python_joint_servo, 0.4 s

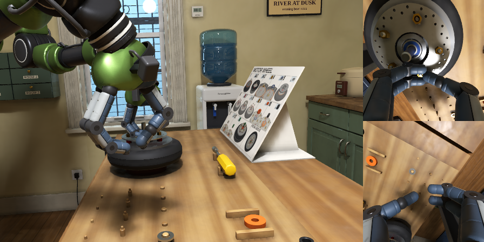R joints 33 -3 107 36 -86 119, 445 -382 169, 0 0 -100, -85 -52 0, 16, tips 0 -17 130, 12 16 131, -12 16 131. L joints -39 2 92 -11 -56 -163, 449 -55 105, -1 1 -100, 91 -42 -1, 0, tips 0 7 127, 12 -4 128, -12 -4 128. Torso joints 837. Base. Camera 486 -800 284, 7 98 -18, 100 -8 -4
right.servo_j([0.578, -0.047, 1.874, 0.621, -1.499, 2.074])
right.gripper.move(0.016)
right.move_thumb(0.000, -0.017, 0.130)
right.move_index(0.012, 0.016, 0.131)
right.move_middle(-0.012, 0.016, 0.131)
left.servo_j([-0.682, 0.026, 1.609, -0.195, -0.971, -2.840])
left.gripper.move(0.000)
left.move_thumb(0.000, 0.007, 0.127)
left.move_index(0.012, -0.004, 0.128)
left.move_middle(-0.012, -0.004, 0.128)
torso.move(0.837)
base.move(0.000, 0.000, 0.000)

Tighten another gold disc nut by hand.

right.servo_j([0.578, -0.047, 1.875, 0.621, -1.499, 2.074])
right.move_index(0.012, 0.015, 0.131)
left.servo_j([-0.670, 0.014, 1.619, -0.133, -0.943, -2.928])
left.move_thumb(0.000, 0.002, 0.125)
left.move_index(0.012, -0.002, 0.127)
left.move_middle(-0.012, -0.002, 0.127)
